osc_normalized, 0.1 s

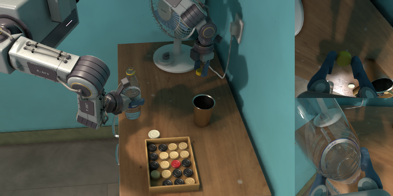R 308 38 83, 35 83 -43, 92 -39 0, 60. L 512 218 121, -1 0 -100, 71 -71 -1, 30. Base. Camera 648 -805 896, -24 70 -67, 95 31 -2

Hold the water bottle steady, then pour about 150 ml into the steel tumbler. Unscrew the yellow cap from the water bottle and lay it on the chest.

[0.000, 0.000, 0.000, 0.000, 0.000, 0.000, -0.54, 0.000, 0.002, -0.115, -0.001, 0.000, -0.134, 0.44, 0.000, 0.000, 0.000]
